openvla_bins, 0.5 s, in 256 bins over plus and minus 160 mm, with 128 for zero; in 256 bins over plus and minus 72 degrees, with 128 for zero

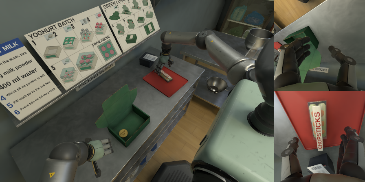R 226 -189 1218, 4 65 76, -82 46 -35, 123, tips 0 -72 146, 23 75 146, 0 69 147, -23 74 148. L -167 278 680, 12 33 94, -93 38 -1, 52, tips 0 36 145, 23 -34 147, 0 -34 147, -23 -34 147. Base. Camera 886, -4 -65 -76

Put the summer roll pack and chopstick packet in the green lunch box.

132 129 119 128 128 128 231 128 135 127 128 121 128 128 121 128 128 117 129 128 128 128 128 128 128 106 128 128 128 128 128 128 128 128 128 128 128 128 128 128 128
